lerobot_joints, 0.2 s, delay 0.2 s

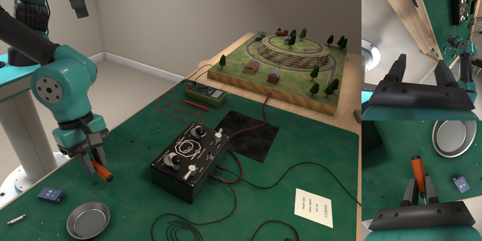R joints -5 58 65 -34 46 -145, 851 -244 53, 30 -6 -95, -19 -98 0, 19. L joints -26 6 136 -62 17 -56, 493 98 272, 54 -27 -80, 54 -61 57, 66. Camera 1196 -489 465, -37 71 -60, 87 49 4
{"right_j1.pos": -4.6, "right_j2.pos": 58.0, "right_j3.pos": 65.0, "right_j4.pos": -34.5, "right_j5.pos": 45.7, "right_j6.pos": -145.2, "right_grip.pos": 21, "left_j1.pos": -26.4, "left_j2.pos": 6.3, "left_j3.pos": 136.4, "left_j4.pos": -62.4, "left_j5.pos": 16.8, "left_j6.pos": -56.3, "left_grip.pos": 71}

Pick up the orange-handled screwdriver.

{"right_j1.pos": -7.5, "right_j2.pos": 54.1, "right_j3.pos": 67.0, "right_j4.pos": -31.3, "right_j5.pos": 46.8, "right_j6.pos": -152.1, "right_grip.pos": 0, "left_j1.pos": -21.8, "left_j2.pos": 14.3, "left_j3.pos": 130.6, "left_j4.pos": -68.7, "left_j5.pos": 8.4, "left_j6.pos": -20.0, "left_grip.pos": 42}
